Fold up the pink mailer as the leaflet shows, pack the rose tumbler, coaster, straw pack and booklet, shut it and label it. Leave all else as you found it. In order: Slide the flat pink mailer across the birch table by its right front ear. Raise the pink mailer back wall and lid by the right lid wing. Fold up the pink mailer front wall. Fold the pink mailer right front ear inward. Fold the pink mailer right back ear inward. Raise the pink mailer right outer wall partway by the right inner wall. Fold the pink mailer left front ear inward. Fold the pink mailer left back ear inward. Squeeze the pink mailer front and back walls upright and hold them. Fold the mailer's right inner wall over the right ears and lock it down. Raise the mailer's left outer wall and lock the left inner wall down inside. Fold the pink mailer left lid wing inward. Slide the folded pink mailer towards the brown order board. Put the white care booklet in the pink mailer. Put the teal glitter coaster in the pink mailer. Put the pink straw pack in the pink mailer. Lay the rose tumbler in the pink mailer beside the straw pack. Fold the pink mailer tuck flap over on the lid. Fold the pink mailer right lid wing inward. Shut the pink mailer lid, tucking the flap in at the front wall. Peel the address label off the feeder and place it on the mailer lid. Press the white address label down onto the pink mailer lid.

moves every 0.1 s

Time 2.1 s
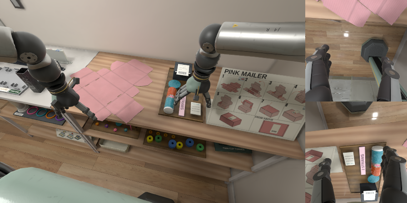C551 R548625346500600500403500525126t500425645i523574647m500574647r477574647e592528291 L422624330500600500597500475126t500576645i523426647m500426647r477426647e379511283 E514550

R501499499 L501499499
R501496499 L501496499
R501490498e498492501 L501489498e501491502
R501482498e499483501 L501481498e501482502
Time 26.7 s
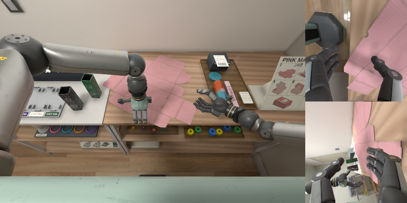C557 R562648345433525570517597482055t500460645i523533647m500533647r477533647e639570257 L487657332500600500501500600083t500549645i523450647m500449647r477449647e421557317 E500556

R487508439501514501500t500511500i500495500m500495500r500495500e505513475
R481510443501515500500t500512500i500495500m500495500r500495500
R472515447501517500500t500501500i500499500m500499500r500499500
R461521458501519501500t500508498i500493499m500493499r500493499
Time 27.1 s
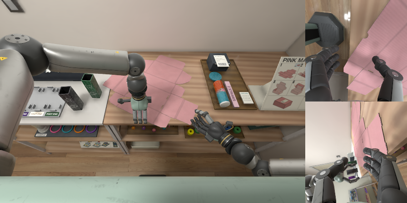C557 R554653320452524584513597479038t500470645i523526647m500526647r477526647e638581251 L487658332500600500501500600085t500551645i523450647m500449647r477449647e422557317 E500556

R452526472501520501500t500502500i500498500m500498500r500498500
R445529483500520501500t500504500i500498500m500498500r500498500e435589499
R439529491500519501500t500503500i500498500m500498500r500498500e426585478
R439528495501518500500t500513496i500493498m500493498r500493498e420573459
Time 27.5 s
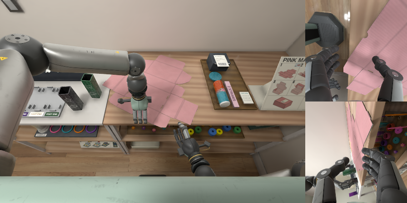C557 R532665312478524594505597477031t500474644i523523646m500523646r477523646e612617249 L487658332500600500501500600085t500551645i523450647m500449647r477449647e422557316 E500556

R442528496501518500500t500500501i500501500m500501500r500501500e413559450
R458521497500514500500t500499501e432536462
R481509499i500504501m500504501r500504501e468514483
hold
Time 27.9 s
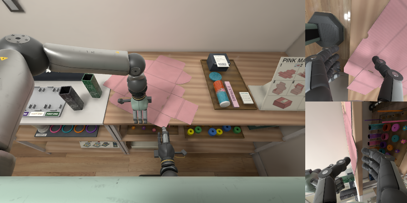C557 R516674312497524597501597476029t500476644i523523646m500523646r477523646e586634235 L488658332500600500501500600085t500551645i523450647m500449647r477449647e423557317 E500556

hold
hold
hold
hold
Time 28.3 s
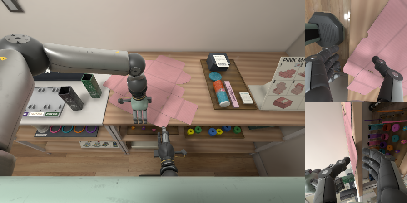C557 R516674312496524597501597476029t500476645i523523646m500523646r477523646e585634235 L487658332500600500501500600085t500551645i523450647m500449647r477449647e422557317 E500556

R498499498
hold
hold
R500499501
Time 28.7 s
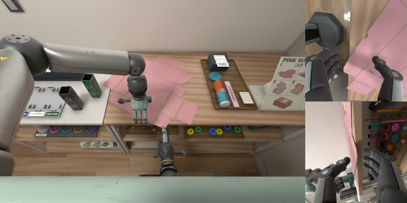C557 R516674312496524597501597476029t500476645i523523646m500523646r477523646e585634235 L487658332500600500501500600085t500551645i523450647m500449647r477449647e422557317 E500556

R497500508e497501499 L500499499
R495501516e494502497
R495501520e493502497
R495500519t500501500i500499500m500499500r500499500e493502497
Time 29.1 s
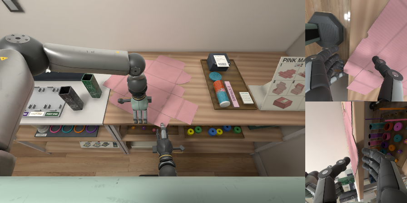C557 R514675318496524597501597476029t500476645i523523646m500523646r477523646e583635234 L487658332500600500501500600085t500551645i523450647m500449647r477449647e422557317 E500556

R497495511t500504500i500495500m500495500r500495500e496501496
R499489502e501500494
R500486499t500504500i500495500m500495500r500495500e502500494
R500487499t500502499i500500499m500499499r500499499e502500494
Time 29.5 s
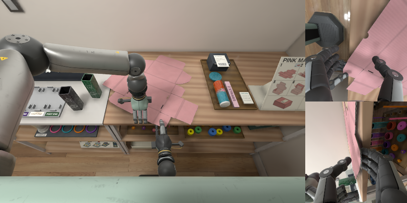C557 R513671321496524597501597476022t500479645i523519647m500519647r477519647e583635231 L488658332500600500501500600085t500551645i523450647m500449647r477449647e422557317 E500556

R500493501t500511496i500496498m500495498r500495498
R500499504t500521490i500490496m500490496r500490496
R500501505t500526486i500486495m500486495r500486495
R500501504t500517491i500491497m500491497r500491497
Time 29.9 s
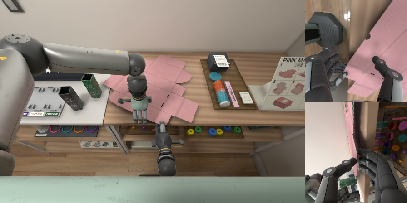C557 R513670323496524597501597476000t500495638i523511643m500511643r477511644e583635231 L487658332500600500501500600085t500551645i523450647m500449647r477449647e422557317 E500556

R500501502t500513494i500491497m500490497r500490497
R500501500t500513494i500490497m500489497r500489497
Rt500514493i500489496r500488496
Rt500515492i500488496m500488496 L500499499
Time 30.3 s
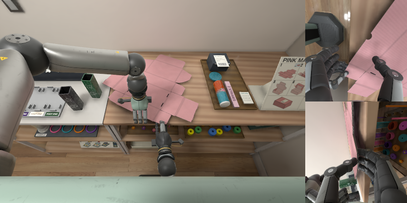C557 R513671323496524597501597476000t500495639i523510644m500510645r477510644e583635231 L487658332500600500501500600085t500551645i523450647m500449647r477449647e422557317 E500556

Rt500517491m500488495r500488495
Ri500488496
Ri500487495m500487495r500487495
hold
hold
Rt500518489i500486494m500486494
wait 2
R501499499
hold
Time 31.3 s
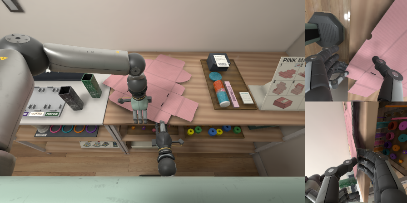C557 R513671323496524597501597476000t500495640i523509645m500509645r477509645e583635231 L488658332500600500501500600085t500551645i523450647m500449647r477449647e422557317 E500556

R501500499
hold
hold
hold
R508499495500499500500
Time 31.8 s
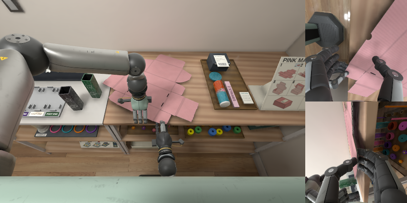C557 R514671323496524597501597476000t500495640i523509645m500509645r477509645e583635231 L488658332500600500501500600085t500551645i523450647m500449647r477449647e422557317 E500556

R516499490500497500500
R519499488500496500500
R519499489501496500500
R518499489501497500500
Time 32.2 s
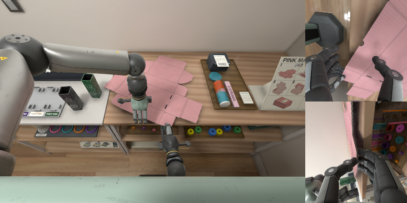C557 R521671319491524597502597476000t500495640i523509645m500509645r477509645e593631229 L487658332500600500501500600085t500551645i523450647m500449647r477449647e422557317 E500556

R518499489500497500500
R518499489500496500500
R517500490501496500500
R510499494
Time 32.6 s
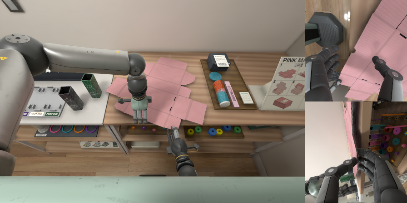C557 R529671314486524596503597476000t500495640i523509645m500509645r477510645e604626227 L487658332500600500501500600085t500551645i523450647m500449647r477449647e422557317 E500556

hold
R500499499
hold
hold
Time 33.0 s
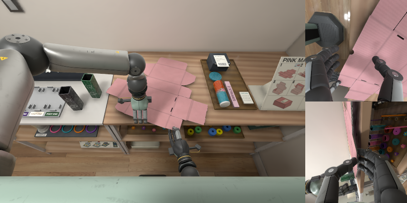C557 R530671314486524596503597476000t500495640i523509645m500509645r477510645e605625227 L487658332500600500501500600085t500551645i523450647m500449647r477449647e422557317 E500556

R505499495500498499500
R510499490500495499500
R512500488500493500500
R512500488500493500500
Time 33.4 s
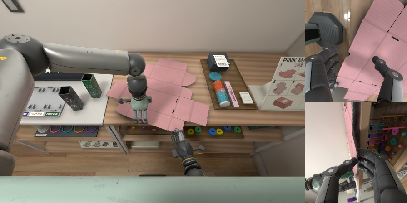C557 R533671311480524595505597476000t500495640i523509645m500509645r477509645e611621227 L487658332500600500501500600085t500551645i523450647m500449647r477449647e422557317 E500556

R511499488501493500500
R510499489501494500500
R511499490500494500500
R511499489500493500500
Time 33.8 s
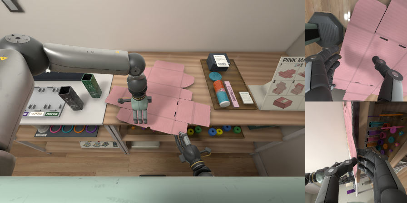C557 R538671306471524593507597477000t500495640i523509645m500509645r477509645e619614227 L487658332500600500501500600085t500551645i523450647m500449647r477449647e422557317 E500556

R511499489501493500500
R510500490500493500500
R510502491500493500500
R510505491501493500500
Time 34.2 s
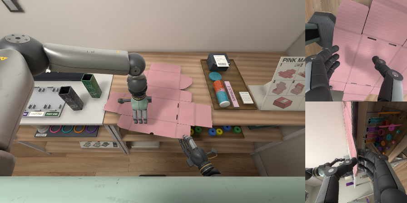C557 R542671302462524589509597477000t500495640i523509645m500509645r477509645e626607227 L487658332500600500501500600085t500551645i523450647m500449647r477449647e422557317 E500556

R510507491501494500500
R510508491500494500500
R510508491500493500500
R508507492500493500500
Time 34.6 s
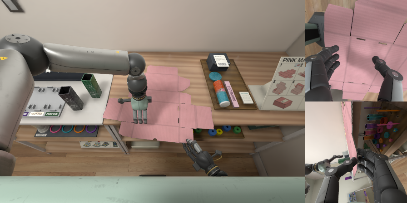C557 R547675298454524585511597479000t500495640i523509645m500509645r477509645e629603227 L487658332500600500501500600085t500551645i523450647m500449647r477449647e422557317 E500556

R505504495
hold
hold
hold
Rt500519489m500485493r500488495
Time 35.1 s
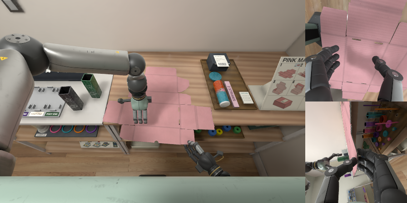C557 R548676297451524584512597479000t500495640i523509645m500509645r477509645e630601228 L487658332500600500501500600085t500551645i523450647m500449647r477449647e422557317 E500556

R499499499
R498499499
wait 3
Rt500510495i500493498m500492497r500494498
R499500499t500499500i500499500m500499500r500499500
Ri500501500m500501500r500501500
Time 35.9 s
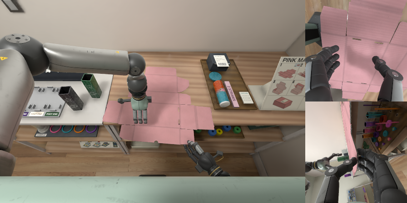C557 R548676297451524584512597479000t500494641i523509645m500510646r477509646e630602228 L487658332500600500501500600085t500551645i523450647m500449647r477449647e422557317 E500556

R498500500t500501499i500499499m500499499r500499499
R496499506t500501499i500499499m500500499r500500499
R494498511i500500499
R493498514t500499500i500501500m500501500r500502500
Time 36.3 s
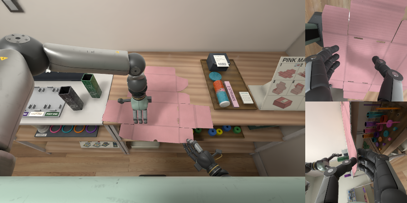C557 R547676300451524584512597479000t500493641i523510645m500511646r477510645e629602229 L487658332500600500501500600085t500551645i523450647m500449647r477449647e422557317 E500556

R493499513m500501500
R496499507t500499500e498502508
hold
R499499499
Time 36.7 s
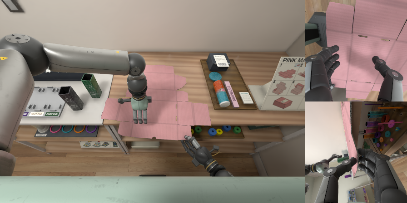C557 R545676303451524584512597479002t500492641i523511645m500512646r477512645e629603231 L487658332500600500501500600085t500551645i523450647m500449647r477449647e422557317 E500556

Rt500493504i500502501r500501501
Rt500496504i500498501m500497500r500498501
Rm500497501
Rt500501502i500497501m500497501r500496501
